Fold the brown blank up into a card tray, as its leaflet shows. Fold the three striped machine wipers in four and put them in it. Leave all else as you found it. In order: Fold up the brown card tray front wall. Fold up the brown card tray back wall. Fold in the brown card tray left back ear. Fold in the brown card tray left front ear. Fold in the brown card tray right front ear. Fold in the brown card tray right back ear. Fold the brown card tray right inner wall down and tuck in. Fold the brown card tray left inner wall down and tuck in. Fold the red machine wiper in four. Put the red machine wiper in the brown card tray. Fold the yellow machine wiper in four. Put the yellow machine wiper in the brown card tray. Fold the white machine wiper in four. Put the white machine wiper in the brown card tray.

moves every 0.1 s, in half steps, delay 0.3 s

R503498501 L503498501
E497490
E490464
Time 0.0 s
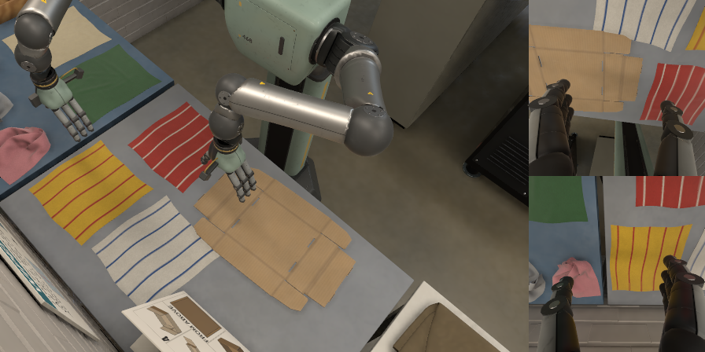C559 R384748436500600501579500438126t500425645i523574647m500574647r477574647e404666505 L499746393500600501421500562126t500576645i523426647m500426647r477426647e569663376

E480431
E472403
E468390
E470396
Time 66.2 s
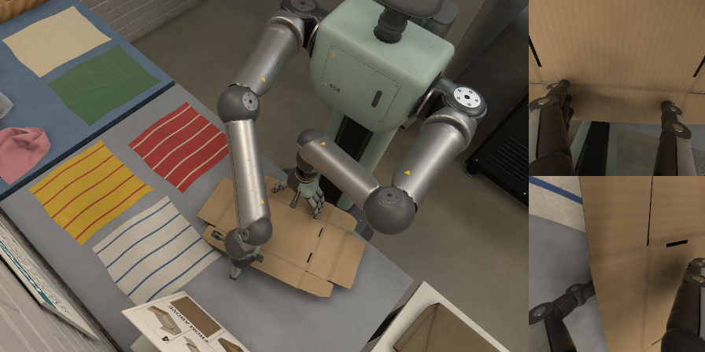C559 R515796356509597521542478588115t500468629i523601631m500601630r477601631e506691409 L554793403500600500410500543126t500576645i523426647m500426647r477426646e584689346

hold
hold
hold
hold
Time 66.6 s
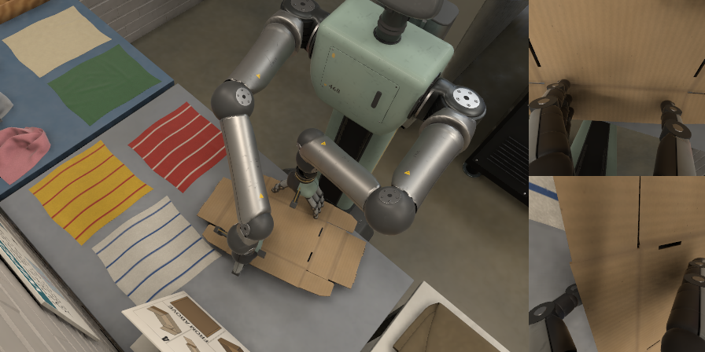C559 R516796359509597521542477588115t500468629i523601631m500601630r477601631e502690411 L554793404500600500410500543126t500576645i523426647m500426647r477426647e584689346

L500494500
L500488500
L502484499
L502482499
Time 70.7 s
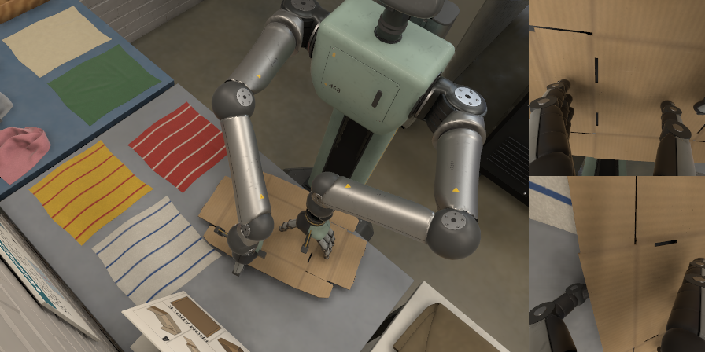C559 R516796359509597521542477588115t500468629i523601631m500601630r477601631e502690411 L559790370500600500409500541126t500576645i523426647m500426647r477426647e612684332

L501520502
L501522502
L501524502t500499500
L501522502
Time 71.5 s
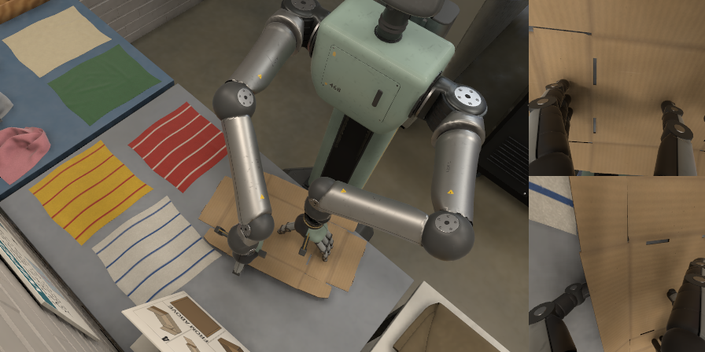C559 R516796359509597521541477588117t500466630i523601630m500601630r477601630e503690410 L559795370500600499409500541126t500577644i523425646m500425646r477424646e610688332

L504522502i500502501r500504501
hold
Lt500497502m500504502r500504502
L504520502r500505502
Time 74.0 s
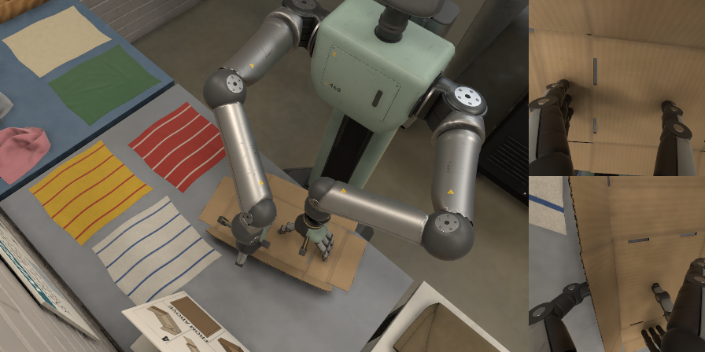C559 R518789364509598520542478588119t500464630i523602630m500601630r477602630e497685414 L559795370500600499409500541126t500577645i523426646m500426646r477425646e610688332

R511492524 Lr500509504
R511494524 Lt500492503
R510496523 Li500504501
R510498523 Lt500491503m500507503r500510504
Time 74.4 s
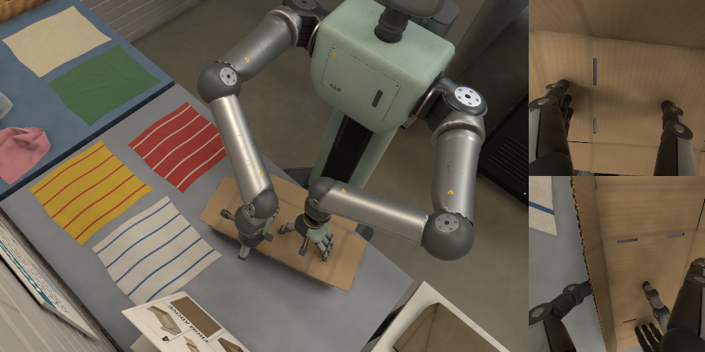C559 R520787367509598520542478588120t500463631i523602630m500601630r477602630e493683417 L559795370500600499409500541126t500577645i523426646m500425646r477425646e610688332

R510500523
R509504521
R508504519
R509506518 Li500504502
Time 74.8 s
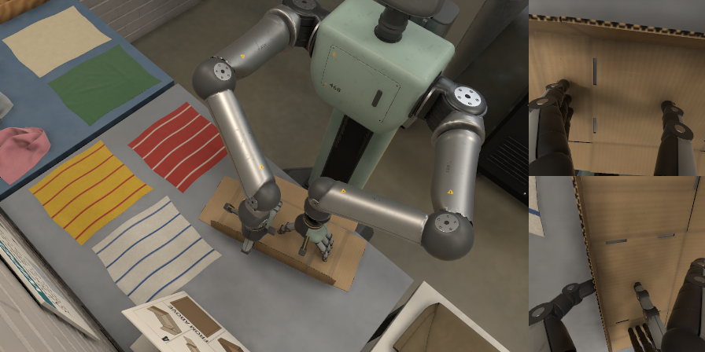C559 R522786372509598520542478588120t500463630i523602630m500601630r477602630e490682419 L559795370500600499409500541126t500577644i523426646m500425646r477425646e610688332

R508506517
Lt500490504r500511503
hold
hold
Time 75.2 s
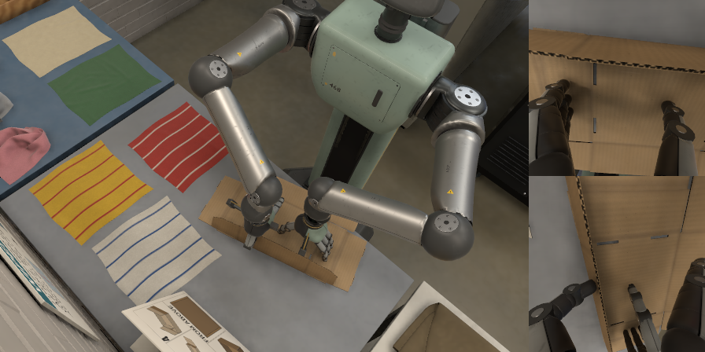C559 R523787375509598519542479588119t500464630i523602630m500601630r477602630e489682420 L559795370500600499409500541126t500577644i523426646m500425647r477425646e610688333

hold
Lt500489504m500508502r500511504
hold
hold
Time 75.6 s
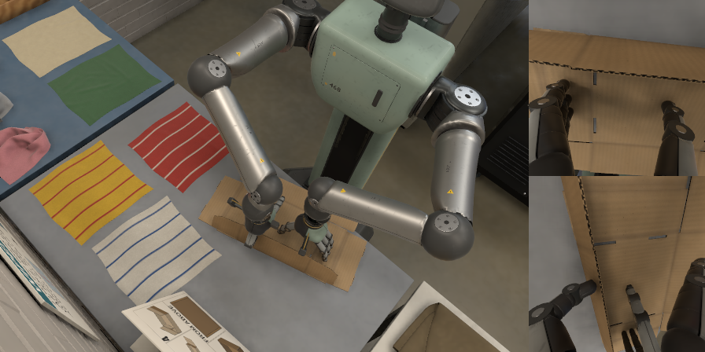C559 R524787376509598519542479588119t500464630i523602630m500601630r477602630e488682421 L559795370500600499409500541126t500577644i523426646m500426647r477425646e610688333

R499502498 Lt500489505i500504502
R495502491503500500500 Lr500512504
R492500483 Lt500488505m500507503
R490502477 Lm500507503
R489504476502500499500
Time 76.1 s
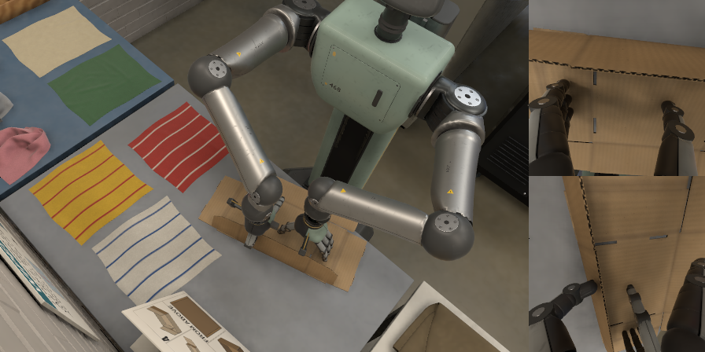C559 R523787375509598519542478588118t500465629i523602630m500601630r477602630e488682421 L559795370500600499409500541126t500577645i523426647m500426646r477425646e610688332

R489506476 Lm500507503
R491506482 Lr500512505
R493506485
R495504491 Lt500488504
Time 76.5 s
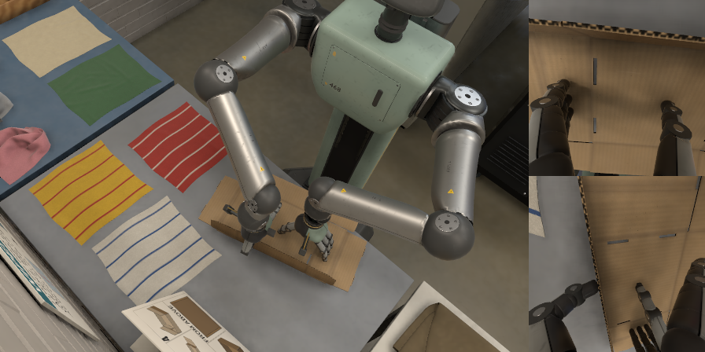C559 R521787370510597521542477588116t500467629i523602630m500601630r477602630e492683418 L559795370500600499409500541126t500576645i523426647m500426646r477426646e610688332

hold
hold
Li500504501r500513504
hold
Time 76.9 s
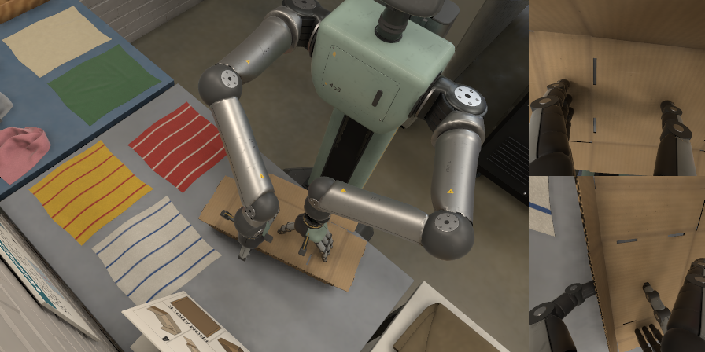C559 R520788367510597521542477588116t500467629i523602630m500601630r477602630e494684416 L559795370500600499409500541126t500576645i523426647m500426647r477425647e610688333

R502498506
R505494513
R509492518
R509492518
R510494520 Lr500513504
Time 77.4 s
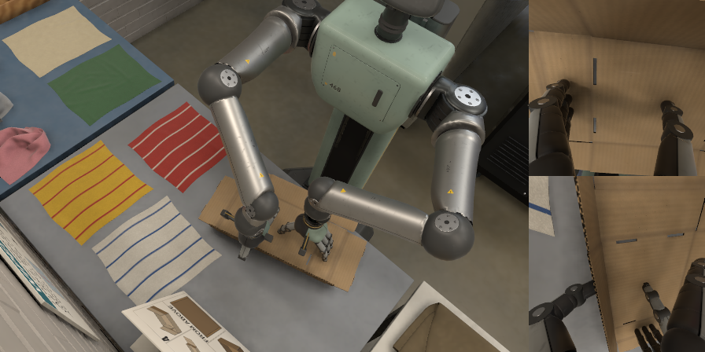C559 R520788368509597521542477588116t500467629i523602630m500601630r477602630e494684416 L559795370500600499409500541126t500576645i523426646m500426647r477426647e610688333

R511498524
R513502526
R513504526
R513508526
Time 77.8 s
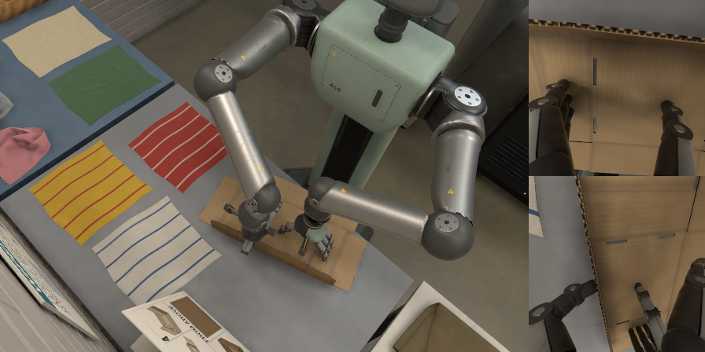C559 R522786372509597521542477588118t500465630i523602630m500601630r477602630e491683418 L559795370500600499409500541126t500576645i523426646m500426647r477426647e610688332

R513512526
R511514524 Lr500514504
R510516520 Li500504502
R508516517 Lt500487504
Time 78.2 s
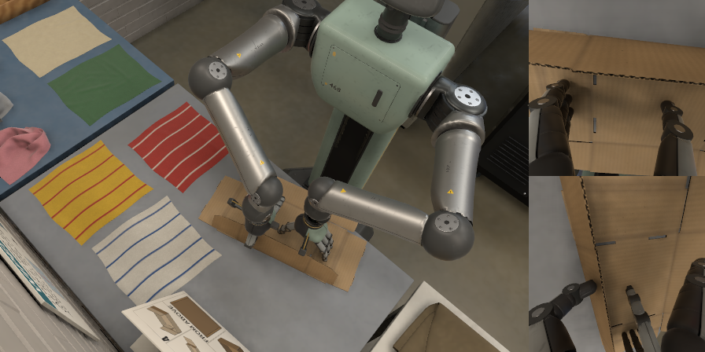C559 R524788376509597520542478588119t500464630i523602630m500601630r477602630e488683420 L559795370500600499409500541126t500576645i523426646m500426647r477426647e610688332

R508516517
R507514515
hold
Lt500487505m500507502
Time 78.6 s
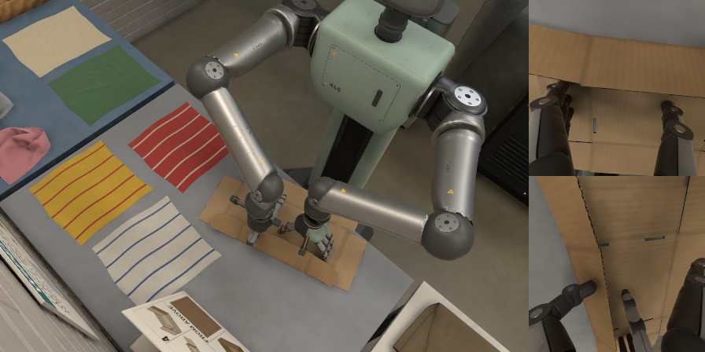C559 R525790379509598519543479588120t500463629i523602630m500601630r477602630e487684422 L559795370500600499409500541126t500576645i523426647m500426647r477426646e610688332

hold
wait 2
Li500504501
hold
hold
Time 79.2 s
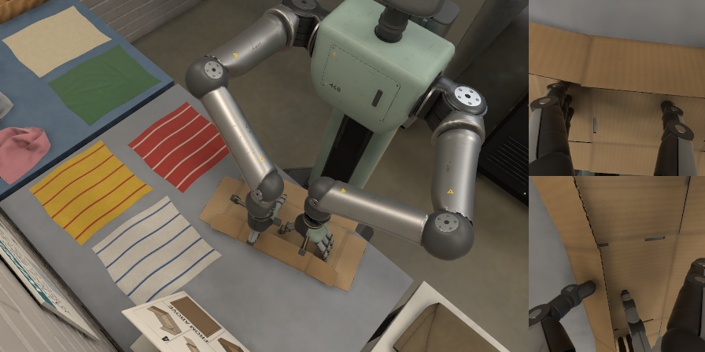C559 R525790379509598519543480588120t500463629i523602630m500601630r477602630e486685422 L559795370500600499409500541126t500576645i523426647m500426646r477426646e610688332

R502506506506498498500 Lm500506503
R502500499508498497500
R497496490
R492494481 Lt500487505
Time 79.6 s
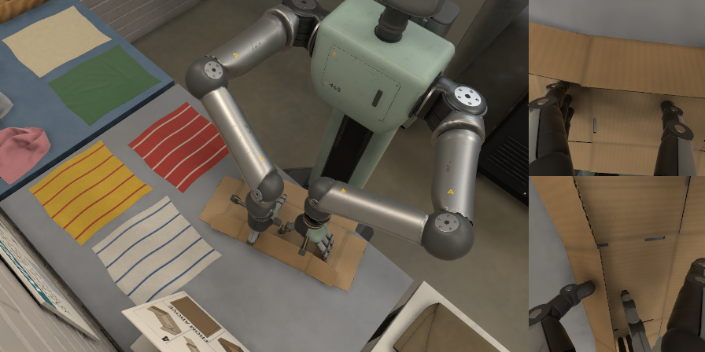C559 R525790379509598519543479588121t500462628i523602630m500601630r477602630e486685422 L559795370500600499409500541126t500576645i523426646m500426646r477426646e610688332

R487494474 Lr500514505
R486496473
R486500473
R486502473
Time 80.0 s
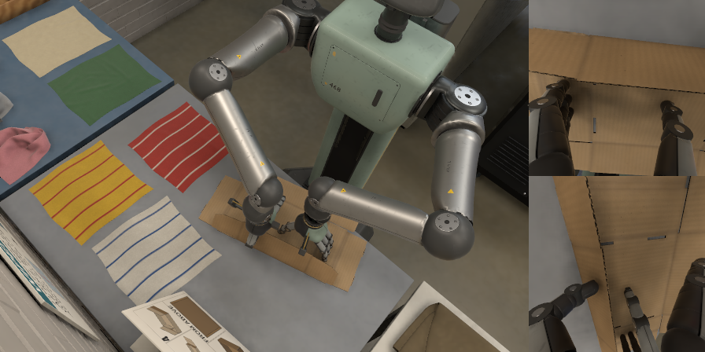C559 R524788376510597521542476588116t500467629i523602630m500601630r477602630e489684420 L559795370500600499409500541126t500576645i523426646m500426647r477426646e610688332

R489504476
R492506483 Lm500507502
R495504491
hold
